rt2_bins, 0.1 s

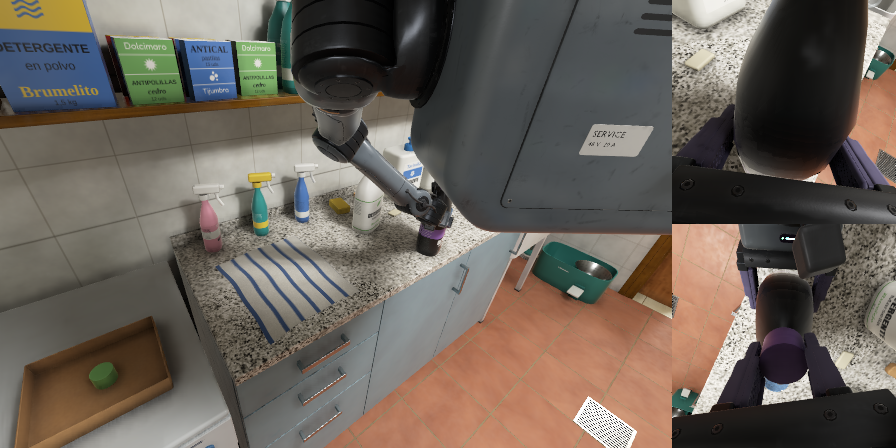R 575 -145 1121, 0 0 -100, 28 96 0, 41. L 554 -133 991, 72 -41 -56, -50 -87 0, 87. Base. Camera -313 271 1513, 84 -6 -53, -5 -100 5

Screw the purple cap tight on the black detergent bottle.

0 128 128 128 128 128 128 80 128 128 128 128 128 128 0 128 128 128
